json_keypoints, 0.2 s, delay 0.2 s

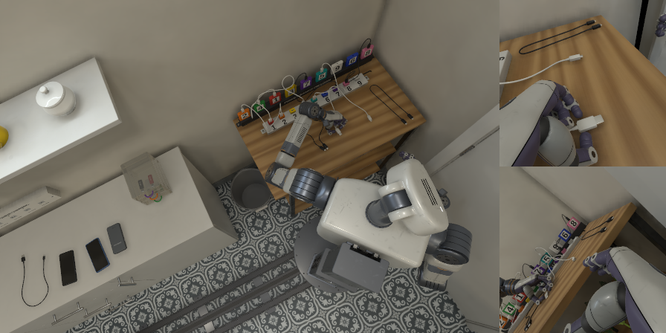R 416 -86 842, -3 100 2, 100 3 2, 96, tips 15 -12 123, 21 106 124, 4 106 125, -13 107 122, -28 104 102. L 484 223 816, -25 -36 -90, -82 57 0, 12, tips 18 -27 106, 17 -66 107, 6 -43 74, -10 -40 66, -21 -39 60. Base. Camera -201 157 2256, 23 25 -94, 42 -90 -13
{"right": {"points": [420.1, -206.3, 839.2, 358.0, -88.4, 840.9, 473.9, -84.4, 842.7], "thumb": [15.0, -12.0, 123.1], "index": [21.1, 105.7, 124.2], "middle": [4.0, 106.3, 125.3], "ring": [-12.5, 106.7, 121.6], "little": [-28.1, 104.4, 102.2]}, "left": {"points": [513.5, 265.9, 924.1, 470.8, 232.0, 816.0, 497.2, 213.7, 816.1], "thumb": [17.7, -27.5, 105.9], "index": [17.4, -65.7, 107.4], "middle": [6.4, -43.5, 74.1], "ring": [-9.7, -40.3, 65.9], "little": [-21.4, -39.2, 60.0]}, "base": [0.0, 0.0, 0.000]}

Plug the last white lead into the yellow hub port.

{"right": {"points": [420.7, -205.9, 838.9, 358.6, -88.0, 840.6, 474.5, -84.0, 842.3]}, "left": {"points": [513.6, 265.6, 919.4, 473.6, 229.5, 811.5, 493.4, 215.7, 811.5], "thumb": [17.5, -32.3, 106.8], "index": [17.8, -57.9, 107.6], "middle": [6.4, -43.4, 74.1], "ring": [-9.8, -40.4, 65.7], "little": [-21.2, -39.2, 60.0]}, "base": [0.1, -0.1, 0.000]}
